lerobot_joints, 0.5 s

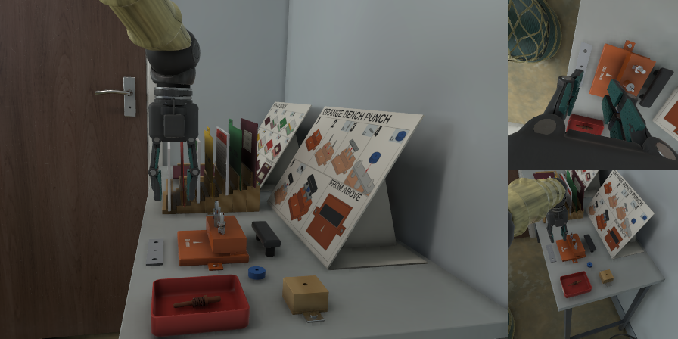R joints 133 21 56 113 -56 -64 -24, 616 25 123, 1 0 -100, 100 9 1, 44. Torso joints 414. Camera 673 -664 287, 12 98 -18, 99 -11 3
{"j1.pos": 133.3, "j2.pos": 21.3, "j3.pos": 55.7, "j4.pos": 113.2, "j5.pos": -55.9, "j6.pos": -63.8, "j7.pos": -24.0, "grip.pos": 39, "t1.pos": 413.8}

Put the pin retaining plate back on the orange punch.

{"j1.pos": 132.6, "j2.pos": 19.9, "j3.pos": 53.6, "j4.pos": 118.2, "j5.pos": -58.6, "j6.pos": -58.6, "j7.pos": -19.3, "grip.pos": 39, "t1.pos": 414.0}
